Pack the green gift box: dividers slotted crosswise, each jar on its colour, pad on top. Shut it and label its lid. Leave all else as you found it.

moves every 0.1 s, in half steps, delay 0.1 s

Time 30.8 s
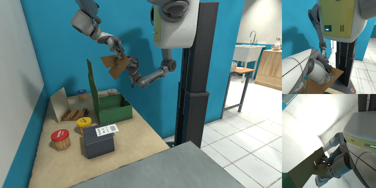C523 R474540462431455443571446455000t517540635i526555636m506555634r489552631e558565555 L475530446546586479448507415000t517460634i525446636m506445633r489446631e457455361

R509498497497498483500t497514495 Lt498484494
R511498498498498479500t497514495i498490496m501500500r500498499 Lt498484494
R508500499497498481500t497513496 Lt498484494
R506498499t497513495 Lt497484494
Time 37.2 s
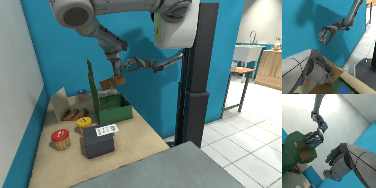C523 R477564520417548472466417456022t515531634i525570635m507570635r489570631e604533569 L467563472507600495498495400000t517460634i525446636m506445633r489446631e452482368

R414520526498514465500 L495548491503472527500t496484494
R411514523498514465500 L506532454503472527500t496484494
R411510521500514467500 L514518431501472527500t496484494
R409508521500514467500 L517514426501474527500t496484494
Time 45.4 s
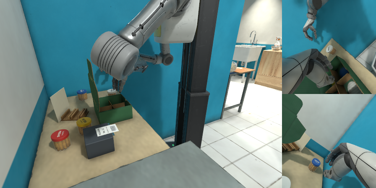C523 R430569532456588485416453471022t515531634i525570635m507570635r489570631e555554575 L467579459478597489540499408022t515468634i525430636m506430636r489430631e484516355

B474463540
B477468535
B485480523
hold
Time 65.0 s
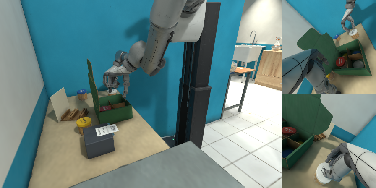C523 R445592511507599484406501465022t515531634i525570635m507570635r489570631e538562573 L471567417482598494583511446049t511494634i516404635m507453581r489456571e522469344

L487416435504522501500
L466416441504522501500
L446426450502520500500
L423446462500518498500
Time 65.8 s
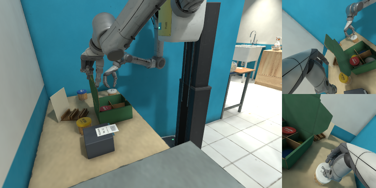C523 R445592512507599484406501465022t515531634i525570635m507570635r489570631e538562572 L449546400481598501564513424049t511494634i516404635m507453581r489456571e534453341

L440584528494516497500
L448588531492514497500
L456592531490514496500
L463592528491514494500
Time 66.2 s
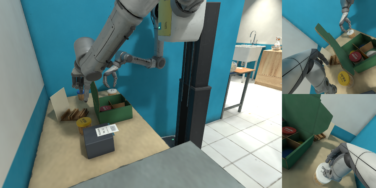C523 R445592511507599484406501465022t515531634i525570635m507570635r489570631e538562572 L433567406485599499554507416049t511494634i516404635m507453581r489456571e515468346

L472588523493510495500
L483576515494506497500
L494562509496504499500
L501548504
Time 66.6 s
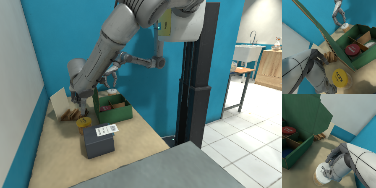C523 R445592512507599484406501465022t515531634i525570635m507570635r489570631e538562572 L427586410489599496548501412049t511494634i516404635m507453581r489456571e503482355

L504536503
L502518502
hold
hold
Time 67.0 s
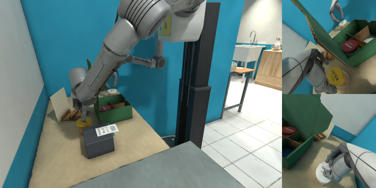C523 R445592512507599484406501465022t515531634i525570635m507570635r489570631e538562572 L427592410489599495547501412049t511494634i516404635m507453581r489456571e502490357

hold
hold
hold
R504498503
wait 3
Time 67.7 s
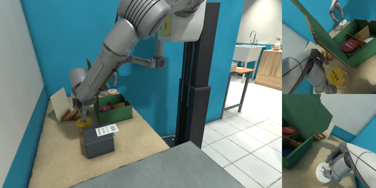C523 R445592512507599484406501465022t515531634i525570635m507570635r489570631e538562573 L427592410489599495547501412049t511494634i516404635m507453581r489456571e502490357

Ri500501501
Rt499493502i499509503m499493495r500497498
Rt496479502i496524503m499481479r499482487
Rt495467500i495533500m500478460r500472464
Rt495467497i495530496m499486458r501479452
Ri497518496m500497473r501493458
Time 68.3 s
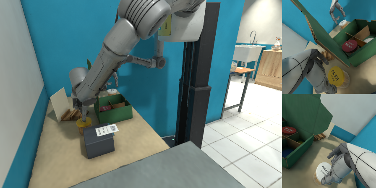C523 R445592512507599484406501465053t511505636i521600638m505547602r488544604e538562573 L427592410489599495547501412049t511494634i516404635m507453581r489456571e502490357

Ri496507498m501499488r501500481
Rm501500495r500500494
Rm501501496r500501497
R502504502t500504501i499495501
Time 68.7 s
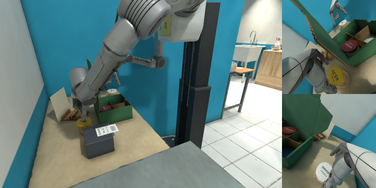C523 R445592512507599484406501465072t509490633i517611635m506546583r489542575e538562573 L427592410489599495547501412049t511494634i516404635m507453581r489456571e502490357

R502514502t501507501i500491501r500501498
R502524502
R500528502i500495500
R500528502t501503500
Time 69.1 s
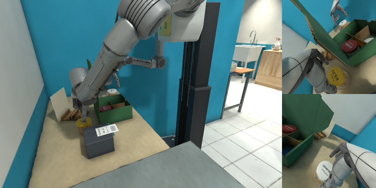C523 R445596512507599484406501465062t510497634i517603635m507547581r489543572e539562573 L428592410489599495547501412049t511494634i516404635m507453581r489456571e502490357

R502524502
R502520502t501503500i500499500
Rt500501500i500497500m500500499
Rt500505501i500492501m500500498r500500498
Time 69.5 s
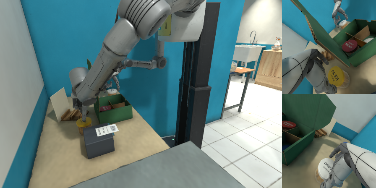C523 R445601512507598484406501465057t510500634i516601635m507547581r489543572e540562572 L427592410489599495547501412049t511494634i516404635m507453581r489456571e502490357

Rt500500499i500501500m500499500r500500499
Rt500500499i500503500m500500501
Rt500498499i500500499m500500501r500500501 Lt499503500i500497500
Rt500502500 Lt499506500i500494500
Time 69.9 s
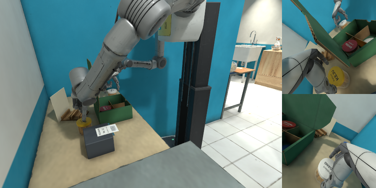C523 R445601512507599484406501465056t511502634i516600636m507547580r489543571e540562572 L427592410489599495547501412049t511494634i516404635m507453581r489456571e502490357

Rt501506500i500496500
Ri500495500
Rt501505500i500494500
Rt501505500i500495500
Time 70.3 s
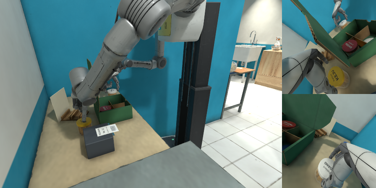C523 R445601512507599484406501465047t511507634i516593635m507547580r489543571e540562572 L428592410489599495547501412058t510500634i516398635m507453581r489456571e502490357

Rt501505500i500495500
Rt500500501i500499500
Rt500506500i500494500m500500499r500500499
Rt501513500i501487500m500500497r500500497
Rt501519498i501482498m500500496
Rt500518498r500500497
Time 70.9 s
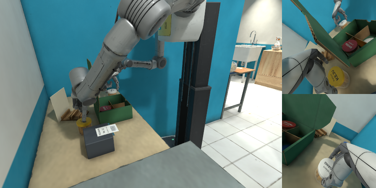C523 R445601512507599484406501465042t512509634i516589636m507547578r489543569e540562572 L427592410489599495547501412058t510500634i516398635m507453581r489456571e502490357

R502492502t501518498i501483498m500500497r500500497
R502472502t501518498m500500497r500500497
R503446494500496500500t501518499m500500497r500500497
R507426481500486500500t500518499m500500497r500501497
